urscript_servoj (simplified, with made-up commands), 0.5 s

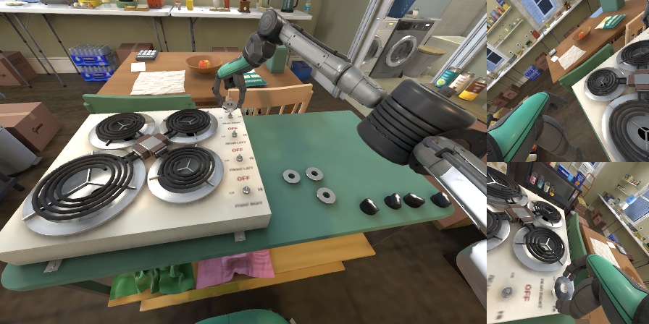R joints 101 19 -71 48 98 -71 -38, 701 -69 920, 1 2 -100, 45 89 2, 42, tips 15 15 125, 24 73 126, 7 72 126, -10 43 56, -22 42 51. L joints 89 82 -47 109 81 -84 25, 517 380 1024, 0 0 -100, -100 0 0, 96, tips 15 12 123, 21 -106 124, 4 -106 125, -13 -107 122, -28 -104 102. Torso joints 155. Base. Head -10 33. Camera 193 -15 1193, 67 -14 -73, -17 -98 4
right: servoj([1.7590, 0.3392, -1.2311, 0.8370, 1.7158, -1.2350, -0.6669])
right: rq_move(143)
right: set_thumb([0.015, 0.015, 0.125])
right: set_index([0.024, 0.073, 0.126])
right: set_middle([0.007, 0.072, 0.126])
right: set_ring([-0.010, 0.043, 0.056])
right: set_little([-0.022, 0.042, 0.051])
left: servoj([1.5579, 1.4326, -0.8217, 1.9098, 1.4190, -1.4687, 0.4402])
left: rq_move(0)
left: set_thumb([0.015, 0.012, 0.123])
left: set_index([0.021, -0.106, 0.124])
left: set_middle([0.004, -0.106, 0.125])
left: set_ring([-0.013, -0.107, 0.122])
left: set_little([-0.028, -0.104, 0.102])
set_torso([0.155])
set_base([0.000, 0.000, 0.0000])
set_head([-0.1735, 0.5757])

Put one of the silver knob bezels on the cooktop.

right: servoj([1.7240, 0.3257, -1.2408, 0.8216, 1.6924, -1.2191, -0.6801])
right: rq_move(184)
right: set_thumb([0.015, 0.027, 0.123])
right: set_index([0.023, 0.066, 0.125])
right: set_middle([0.006, 0.067, 0.124])
right: set_little([-0.021, 0.042, 0.051])
left: servoj([1.5582, 1.4324, -0.8214, 1.9106, 1.4188, -1.4695, 0.4410])
set_base([0.000, 0.000, -0.0003])
